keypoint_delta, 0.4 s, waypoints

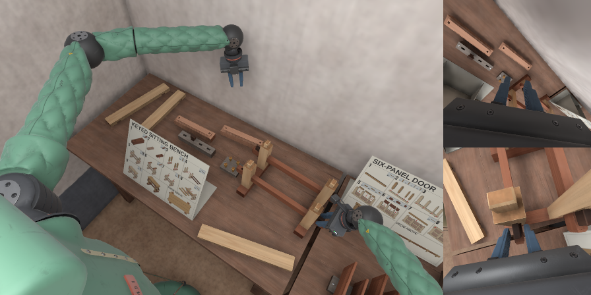R 376 1042 355, -36 88 30, 62 -1 79, 29. L 58 830 874, 13 99 -10, 99 -13 -4, 29. Base. Camera 1193, -1 83 55, 100 1 0

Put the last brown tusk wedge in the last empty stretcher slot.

R526458486516509496518507494 L473538480496505526487501510 B500500500
